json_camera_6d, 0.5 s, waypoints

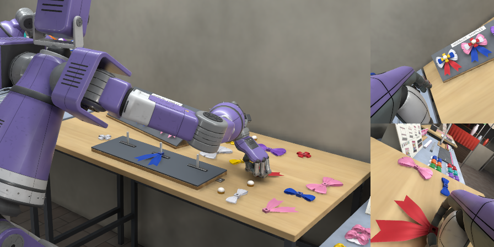R 233 174 1664, 5 93 37, 66 26 -71, 6, tips 17 31 106, 18 59 108, 6 44 72, -10 40 65. L -497 -209 1967, -3 95 32, -62 23 -75, 96, tips 15 12 123, 21 -106 124, 4 -106 125, -13 -107 122. Base. Camera 690, 3 -95 -32
{"right": {"position": [0.233, 0.174, 1.664], "rotation": [0.753, -0.278, 0.596, 0.656, 0.255, -0.710], "gripper": 0.006, "thumb": [0.017, 0.031, 0.106], "index": [0.018, 0.059, 0.108], "middle": [0.006, 0.044, 0.072], "ring": [-0.010, 0.040, 0.065]}, "left": {"position": [-0.497, -0.209, 1.967], "rotation": [0.787, 0.216, -0.577, -0.616, 0.234, -0.752], "gripper": 0.096, "thumb": [0.015, 0.012, 0.123], "index": [0.021, -0.106, 0.124], "middle": [0.004, -0.106, 0.125], "ring": [-0.013, -0.107, 0.122]}, "base": [0.000, 0.000, 0.000]}

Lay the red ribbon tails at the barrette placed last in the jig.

{"right": {"position": [0.196, 0.102, 1.662], "rotation": [0.529, -0.351, 0.773, 0.849, 0.190, -0.494], "gripper": 0.005, "thumb": [0.017, 0.031, 0.106], "index": [0.018, 0.058, 0.108], "middle": [0.006, 0.044, 0.072], "ring": [-0.010, 0.041, 0.065]}, "left": {"position": [-0.497, -0.209, 1.967], "rotation": [0.787, 0.216, -0.577, -0.616, 0.234, -0.752], "gripper": 0.096, "thumb": [0.015, 0.012, 0.123], "index": [0.021, -0.106, 0.124], "middle": [0.004, -0.106, 0.125], "ring": [-0.013, -0.107, 0.122]}, "base": [0.001, 0.000, 0.000]}
